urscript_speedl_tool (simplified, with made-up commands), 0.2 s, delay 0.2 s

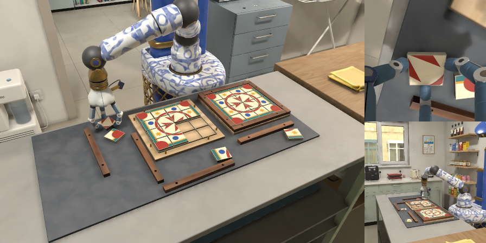R -269 656 849, -1 100 0, 36 0 -93, 49, tips 0 -34 147, 31 21 147, -22 13 145. Base. Camera 680, 1 61 79, 100 -1 0

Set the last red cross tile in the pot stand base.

speedl(in_tool([-0.001, 0.001, -0.035, 0.00, 0.00, 0.00]), a=5)
rq_move(194)
set_thumb([0.000, -0.006, 0.001])
set_index([0.006, -0.004, 0.003])
set_middle([-0.008, 0.010, 0.004])
set_base([0.000, 0.000, 0.00])
